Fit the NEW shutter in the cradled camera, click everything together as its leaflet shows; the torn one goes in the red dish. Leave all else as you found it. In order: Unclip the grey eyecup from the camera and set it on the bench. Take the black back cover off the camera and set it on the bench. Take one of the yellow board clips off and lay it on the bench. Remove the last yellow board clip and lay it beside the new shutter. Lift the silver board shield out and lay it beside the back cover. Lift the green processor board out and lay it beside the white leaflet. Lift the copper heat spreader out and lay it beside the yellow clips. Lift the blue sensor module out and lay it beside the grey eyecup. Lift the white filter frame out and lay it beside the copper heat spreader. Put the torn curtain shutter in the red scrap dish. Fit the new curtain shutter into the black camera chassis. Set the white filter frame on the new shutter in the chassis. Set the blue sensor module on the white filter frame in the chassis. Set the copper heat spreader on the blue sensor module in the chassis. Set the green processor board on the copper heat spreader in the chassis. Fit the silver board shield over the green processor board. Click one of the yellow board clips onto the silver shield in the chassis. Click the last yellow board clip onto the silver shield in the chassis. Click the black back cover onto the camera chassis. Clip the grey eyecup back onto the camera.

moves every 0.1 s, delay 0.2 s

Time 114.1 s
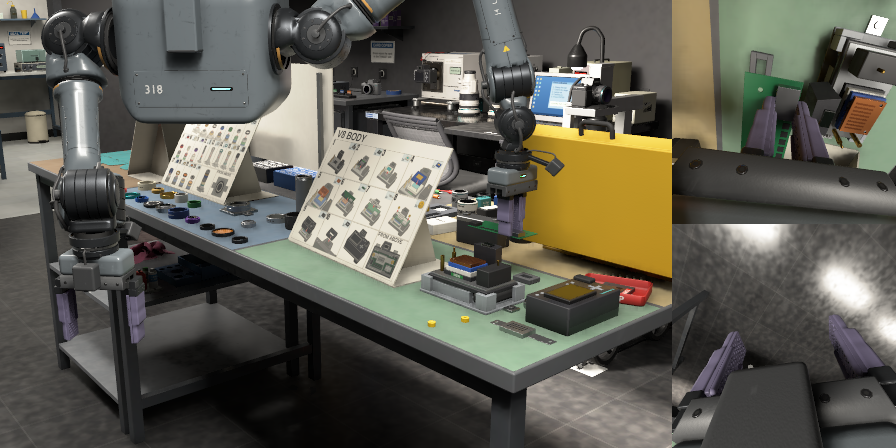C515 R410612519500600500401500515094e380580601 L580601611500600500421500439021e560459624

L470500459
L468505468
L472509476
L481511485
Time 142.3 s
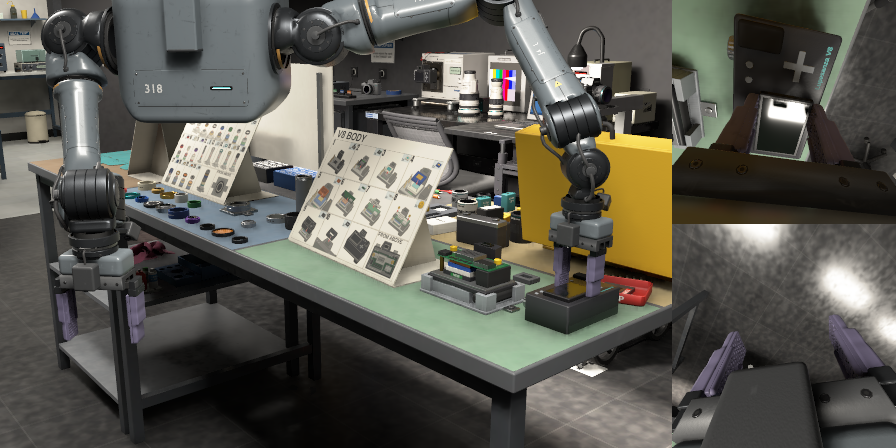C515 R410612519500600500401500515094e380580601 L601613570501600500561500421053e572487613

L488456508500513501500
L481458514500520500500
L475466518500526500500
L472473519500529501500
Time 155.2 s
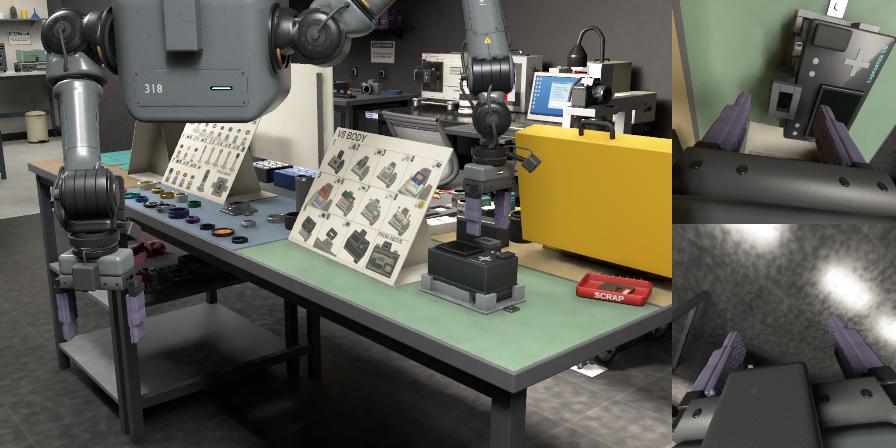C515 R410612519500600500401500515094e380580601 L570595612500600500420500439080e555451623

L500477500
L500486500
L500494500
hold
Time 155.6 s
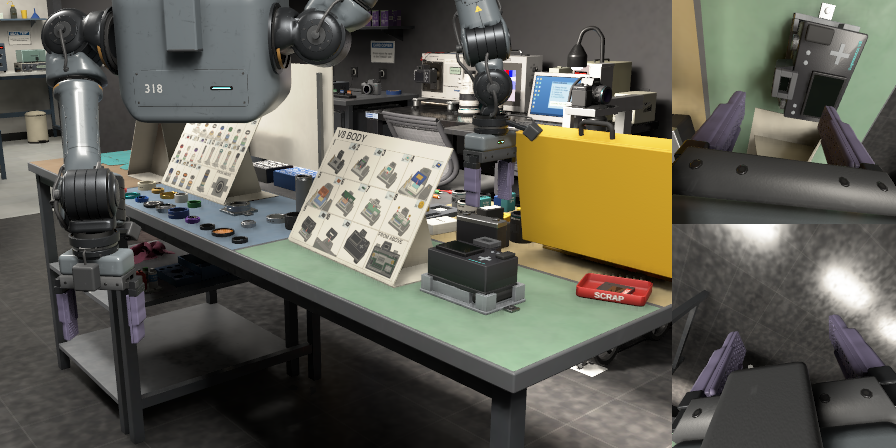C515 R410612519500600500401500515094e380580601 L570584612500600500420500439080e546442625

hold
hold
hold
hold
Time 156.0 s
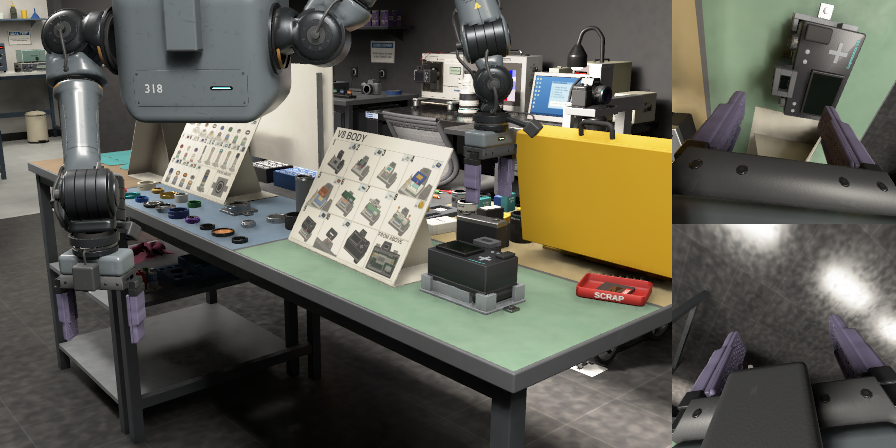C515 R410612519500600500401500515094e380580601 L570583612500600500420500439080e545442625

hold
hold
hold
hold
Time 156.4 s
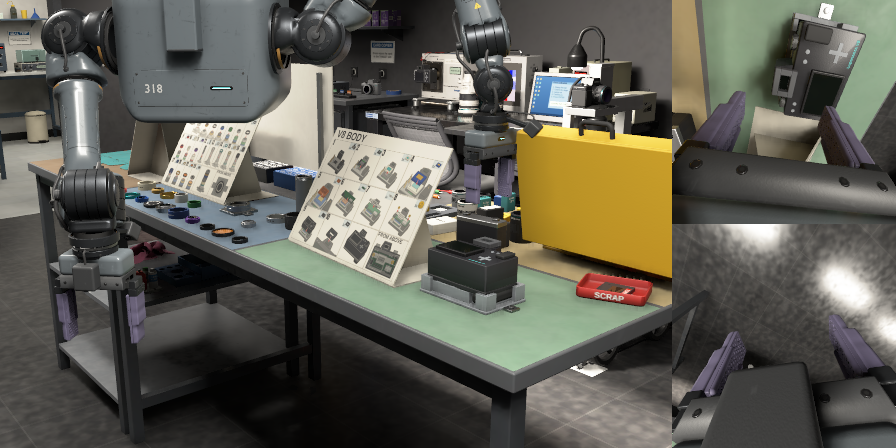C515 R410612519500600500401500515094e380580601 L570584612500600500420500439080e546442625

done
